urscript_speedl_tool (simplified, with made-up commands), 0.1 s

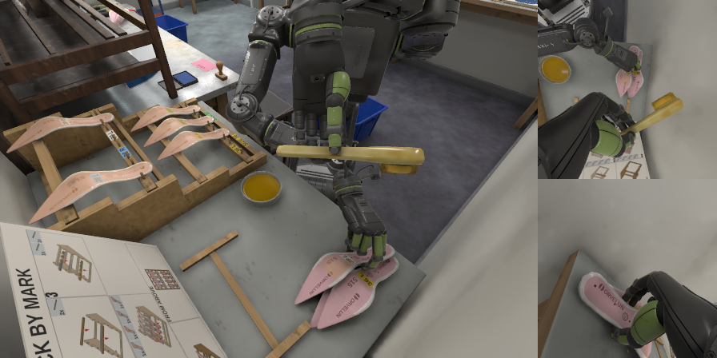R 198 555 261, -12 84 -54, 44 -44 -79, 44, tips 17 12 125, 21 70 125, 4 70 125, -10 40 66, -22 39 60. L 84 231 260, -3 35 -94, -20 -92 -34, 4, tips 14 -41 122, 22 -58 126, 4 -61 125, -13 -59 122, -28 -65 110. Base. Camera 1387, -1 75 67, 100 1 0

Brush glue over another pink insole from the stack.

right: speedl(in_tool([-0.021, 0.012, -0.044, 0.07, -0.01, -0.03]), a=5)
right: rq_move(179)
right: set_thumb([0.000, 0.000, 0.000])
right: set_index([0.000, 0.000, 0.000])
right: set_middle([0.000, 0.000, 0.000])
right: set_ring([0.000, 0.000, 0.000])
right: set_little([0.000, 0.000, 0.000])
left: speedl(in_tool([0.000, 0.000, 0.000, 0.00, 0.00, 0.00]), a=5)
left: rq_move(255)
left: set_thumb([0.000, 0.000, 0.000])
left: set_index([0.000, 0.000, 0.000])
left: set_middle([0.000, 0.000, 0.000])
left: set_ring([0.000, 0.000, 0.000])
left: set_little([0.000, 0.000, 0.000])
set_base([0.000, 0.000, 0.00])
